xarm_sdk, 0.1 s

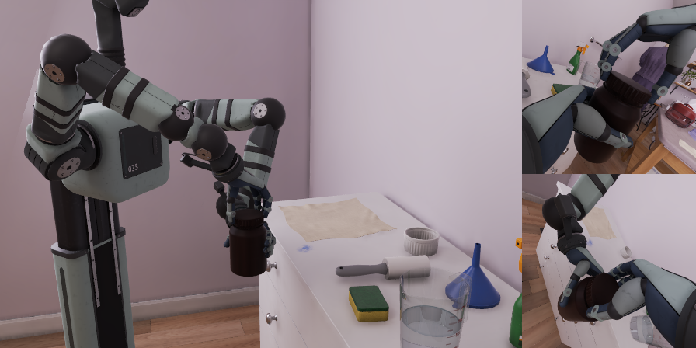R 489 -75 1061, 0 -1 -100, 31 95 -1, 60, tips 12 3 105, 17 74 106, 3 77 105, -10 73 102. L 494 -85 1000, 26 -95 -18, -96 -26 -5, 74, tips 11 1 105, 17 -88 103, 3 -83 107, -11 -84 104. Camera 1073 -959 1476, -50 81 -29, 85 52 -2
right.set_servo_cartesian([489.2, -75.3, 1061.0, -179.3, 0.1, 162.2])
right.set_gripper_position(635)
right.move_thumb(12.5, 2.9, 104.7)
right.move_index(16.9, 74.5, 105.8)
right.move_middle(3.4, 77.0, 105.3)
right.move_ring(-10.5, 73.1, 102.2)
left.set_servo_cartesian([494.0, -85.1, 999.9, -163.6, -79.4, -91.2])
left.set_gripper_position(781)
left.move_thumb(11.2, 1.5, 105.4)
left.move_index(16.5, -87.6, 103.2)
left.move_middle(2.9, -82.6, 106.5)
left.move_ring(-11.4, -84.2, 103.6)

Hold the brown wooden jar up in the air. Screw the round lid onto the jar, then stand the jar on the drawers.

right.set_servo_cartesian([488.5, -74.6, 1060.4, -179.4, 0.5, 137.2])
right.set_gripper_position(480)
right.move_thumb(15.2, 35.9, 100.4)
right.move_index(15.9, 57.3, 104.8)
right.move_middle(4.4, 67.8, 104.6)
right.move_ring(-9.9, 68.2, 102.2)
left.set_servo_cartesian([493.1, -88.9, 1001.5, -161.3, -79.5, -88.0])
left.set_gripper_position(623)
left.move_thumb(12.4, -23.5, 106.4)
left.move_index(16.9, -83.6, 104.3)
left.move_middle(4.7, -64.9, 105.5)
left.move_ring(-10.4, -75.5, 105.1)
